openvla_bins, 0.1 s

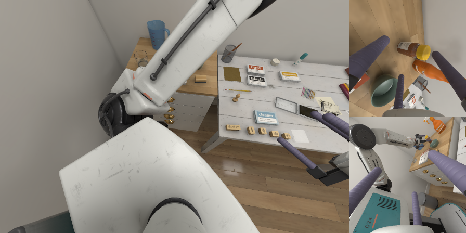R 337 23 297, -56 -71 43, 82 -41 40, 116. L 77 -455 765, 11 -31 94, 10 -94 -33, 107. Camera 568, 0 -44 -90

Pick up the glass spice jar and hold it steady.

128 128 128 128 128 128 255 129 125 138 128 128 128 169
